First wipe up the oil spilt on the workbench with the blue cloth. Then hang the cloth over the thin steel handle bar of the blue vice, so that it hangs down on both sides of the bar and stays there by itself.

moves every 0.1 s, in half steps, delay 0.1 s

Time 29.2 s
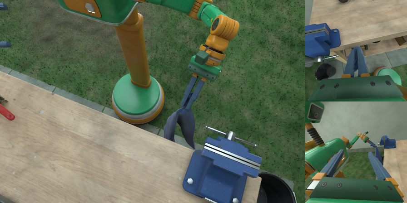C567 R408591341599507508504541409080e356596386 L517643305460568439417500555008e533626386

L502540455502490499500
L506550438503488497500
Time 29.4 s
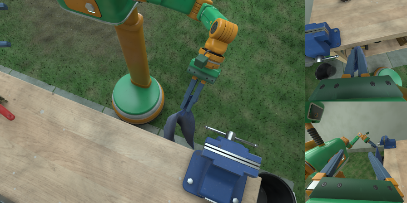C567 R408591341599507508504541409080e356596386 L517647300462569439415500553008e533626384

L516552434503488497500
L534538444503486497500
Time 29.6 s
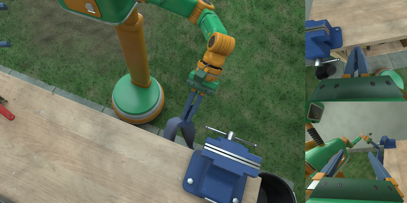C567 R408591341599507508504541409080e356596386 L518652293465570438413500549008e534626379

L551522457500484498500
L561506469498484500500
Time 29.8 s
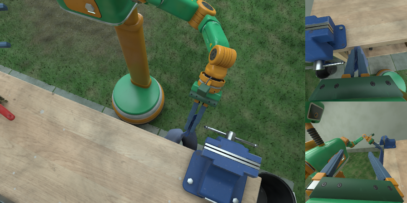C567 R408591341599507508504541409080e356596386 L523655287468571437411499545008e534625375

L563494478498486500500
L547466491499490498500
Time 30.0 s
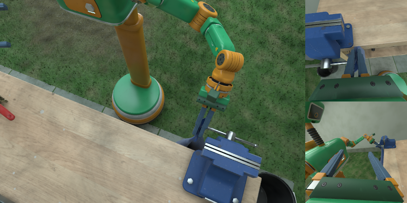C567 R408591341599507508504541409080e356596386 L530655285470571436409499541008e535624372

L531438501
L520424511
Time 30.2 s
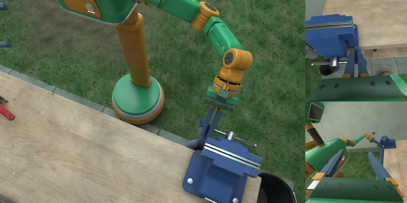C567 R408591341599507508504541409080e356596386 L533649284472571435408500540008e536621371

L522422511
L540436505498492500500
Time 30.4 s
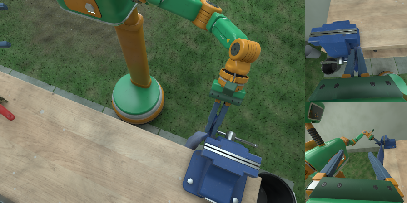C567 R408591341599507508504541409080e356596386 L535641286472571435408500540008e537618370

L558452497498486501500
L572466492498482501500
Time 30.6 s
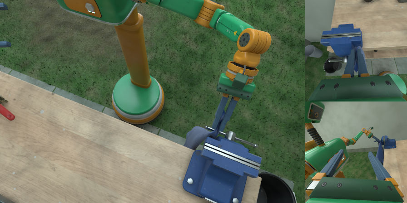C567 R408591341599507508504541409080e356596386 L541636285475570434407500536008e538615368

L578474494496480501500
L579494504496478499500
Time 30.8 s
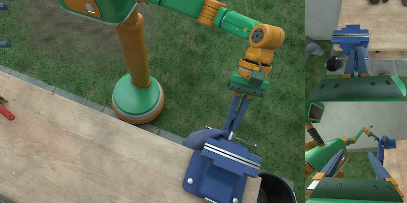C567 R408591341599507508504541409080e356596386 L549633284478569431405499530008e539613366

L574518517496478499500
L565540530499480498500
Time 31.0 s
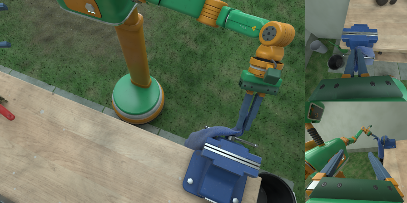C567 R408591341599507508504541409080e356596386 L556634285483568429403499523008e539613366

L553556537499482498500
L538566540498484500500
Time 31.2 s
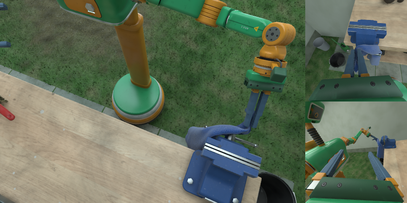C567 R408591341599507508504541409080e356596386 L561638287486568428402500519008e538614367

L524572538496488499500
L506574536494496499500
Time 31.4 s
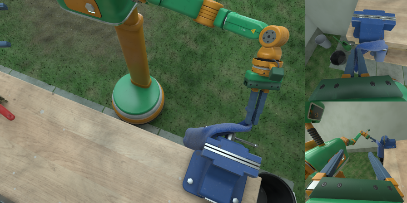C567 R408591341599507508504541409080e356596386 L565645291489567427401499514008e538618371

L490578533494502501500
L477576528492506500500
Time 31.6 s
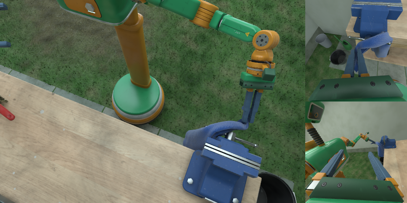C567 R408591341599507508504541409080e356596386 L565653294490565425401500513008e536623374

L469574526492508500500
L462568520494508501500
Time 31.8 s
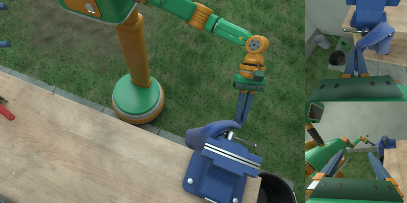C567 R408591341599507508504541409080e356596386 L562663297487561422401500516008e531630378

L455562516495508503500
L448554510495510503500
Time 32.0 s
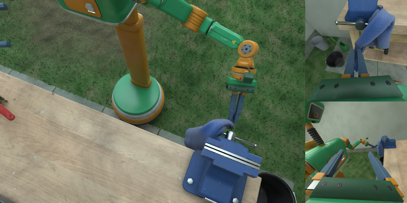C567 R408591341599507508504541409080e356596386 L558670299485560421402500519008e528634380

L445548508494510501500
L448542504494510501500
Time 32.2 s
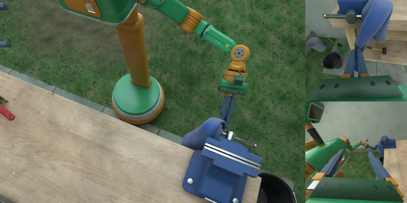C567 R408591341599507508504541409080e356596386 L552675299482558420402500522008e525637382

L454534504496510501500
L472520504
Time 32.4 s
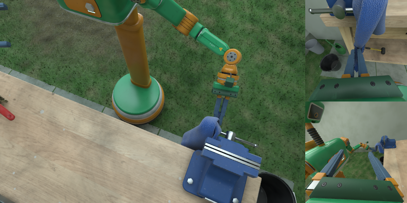C567 R408591341599507508504541409080e356596386 L547679299480556420403500525008e522639382

hold
hold
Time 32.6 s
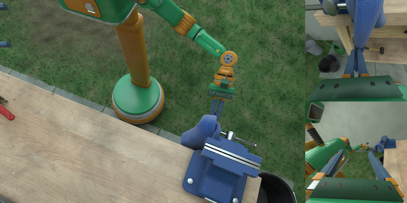C567 R408591341599507508504541409080e356596386 L546680299479556420403500526008e521640382

L500498502
hold
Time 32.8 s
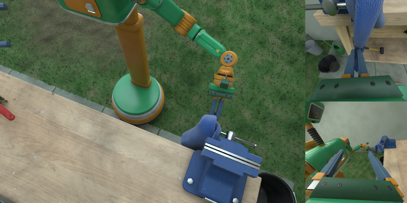C567 R408591341599507508504541409080e356596386 L546680300479556420403500526008e522640382

hold
L498500501500500500532
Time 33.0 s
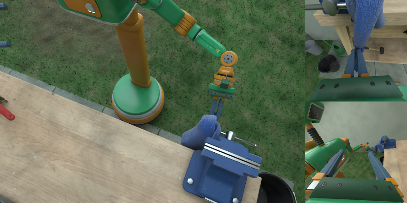C567 R408591341599507508504541409080e356596386 L546680299479556420403500526008e522640382

hold
hold
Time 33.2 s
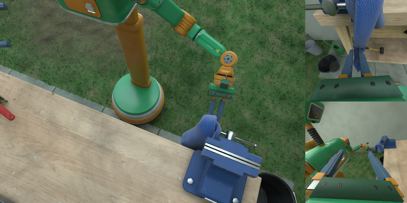C567 R408591341599507508504541409080e356596386 L546680299479556420403500526038e521640382

hold
L505490514500502500509
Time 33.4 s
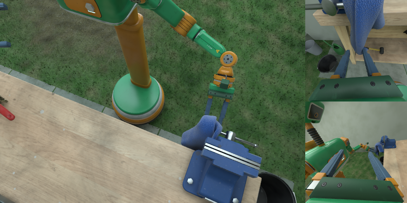C567 R408591341599507508504541409080e356596386 L546680299479556420403500526040e521640382

L513474534502502499500e504492517
L520458556504502499513
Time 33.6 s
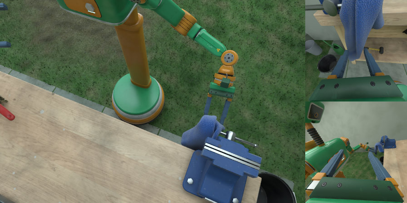C567 R408591341599507508504541409080e356596386 L547677302478557421404500527049e522639384

L524446573507504497500
L526440582509504498512
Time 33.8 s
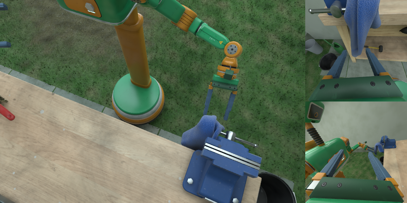C567 R408591341599507508504541409080e356596386 L550672309478559422404500528062e523636389

L527438584509504498500
L524446573506504499506
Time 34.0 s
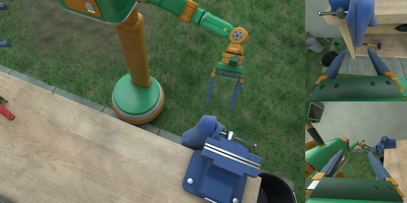C567 R408591341599507508504541409080e356596386 L552666318477562425404500529074e525632395

L518458556504504499500
L510474535
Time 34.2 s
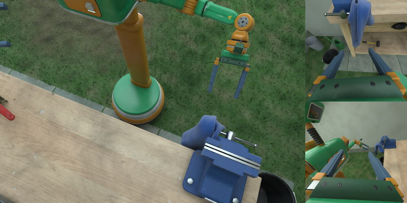C567 R408591341599507508504541409080e356596386 L554662324477563426405500531080e526629398

L504488517502502500500
hold
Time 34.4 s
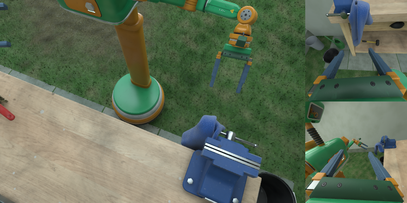C567 R408591341599507508504541409080e356596386 L555660326476564427405500531080e527628399

hold
hold
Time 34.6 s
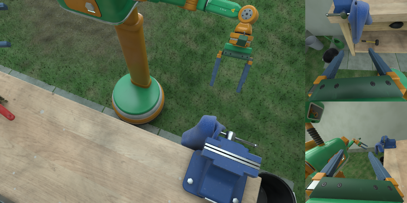C567 R408591341599507508504541409080e356596386 L555660326476564427405500531080e527628398

hold
hold
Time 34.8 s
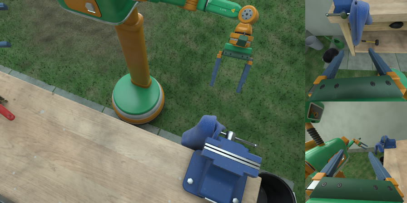C567 R408591341599507508504541409080e356596386 L555660326476564427405500531080e527628398

hold
hold
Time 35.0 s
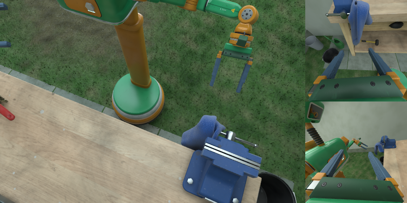C567 R408591341599507508504541409080e356596386 L555660326476564427405500531080e527628398

hold
hold
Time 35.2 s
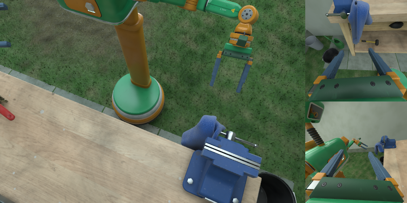C567 R408591341599507508504541409080e356596386 L555660326476564427405500531080e527628398

hold
hold
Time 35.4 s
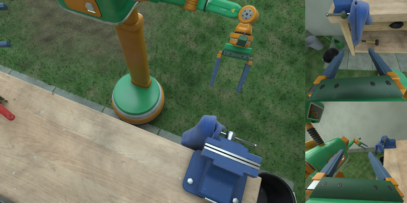C567 R408591341599507508504541409080e356596386 L555660326476564427405500531080e527628398

hold
hold
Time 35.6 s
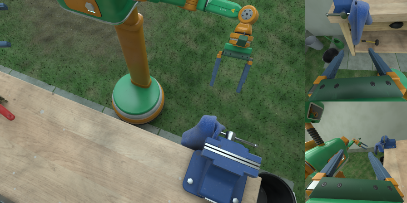C567 R408591341599507508504541409080e356596386 L555660326476564427405500531080e527628398

hold
hold
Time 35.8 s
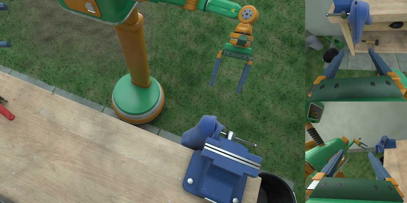C567 R408591341599507508504541409080e356596386 L555660326476564427405500531080e527628398

hold
hold
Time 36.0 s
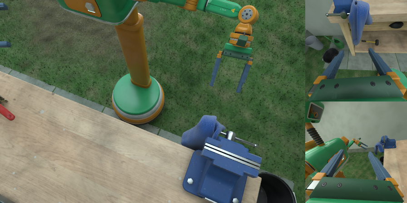C567 R408591341599507508504541409080e356596386 L555660326476564427405500531080e527628398

hold
hold
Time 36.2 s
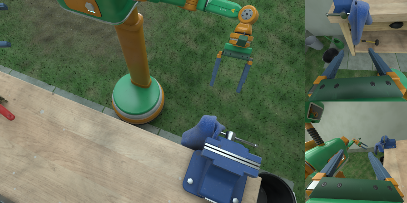C567 R408591341599507508504541409080e356596386 L555660326476564427405500531080e527628398

hold
hold
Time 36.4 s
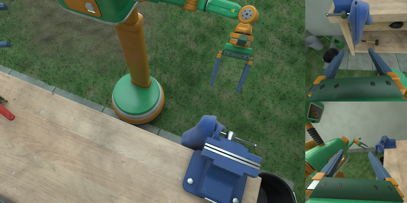C567 R408591341599507508504541409080e356596386 L555660326476564427405500531080e527628398

hold
hold
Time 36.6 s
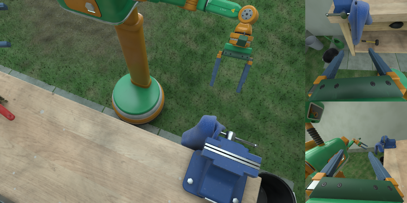C567 R408591341599507508504541409080e356596386 L555660326476564427405500531080e527628398

hold
hold
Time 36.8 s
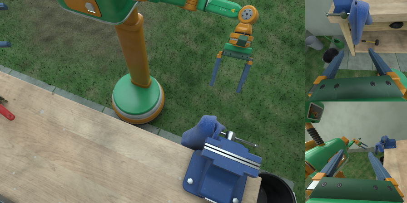C567 R408591341599507508504541409080e356596386 L555660326476564427405500531080e527628398

hold
hold
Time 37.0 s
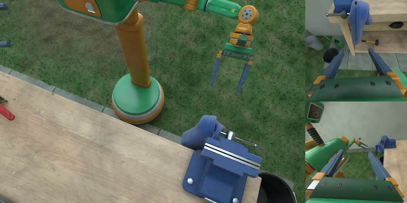C567 R408591341599507508504541409080e356596386 L555660326476564427405500531080e527628398

hold
hold
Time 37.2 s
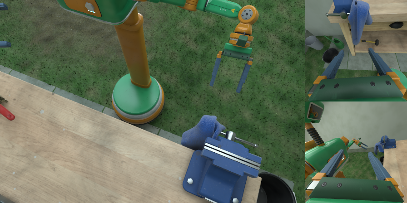C567 R408591341599507508504541409080e356596386 L555660326476564427405500531080e527628398

hold
hold
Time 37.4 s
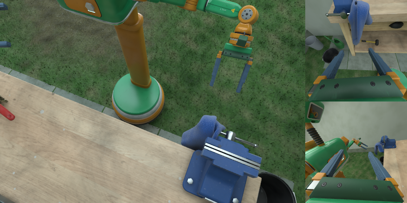C567 R408591341599507508504541409080e356596386 L555660326476564427405500531080e527628398

done
